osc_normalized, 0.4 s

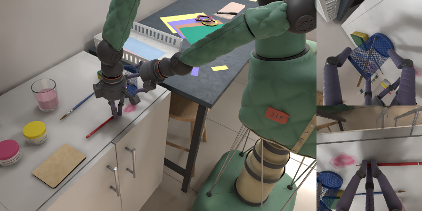R 400 -515 19, 0 2 -100, 88 47 1, 12. L 263 -562 64, 9 -81 -58, -6 58 -82, 92. Camera 872 -52 656, -63 -39 -67, -56 83 5

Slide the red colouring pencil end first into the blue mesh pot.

[-0.030, 0.049, 0.142, 0.243, -0.021, -0.370, 1.00, 0.000, 0.000, 0.000, 0.000, 0.000, 0.000, -0.71]
